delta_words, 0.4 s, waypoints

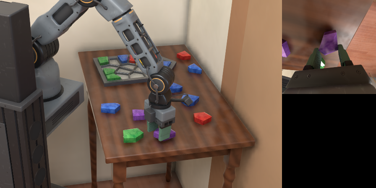R 80 865 1247, 0 100 0, 58 0 -82, 50. Base. Camera 1680, 1 50 86, 100 -3 0

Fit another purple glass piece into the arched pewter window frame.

R left 6 up 48 away 19 ccw 7 close 7 B500500500
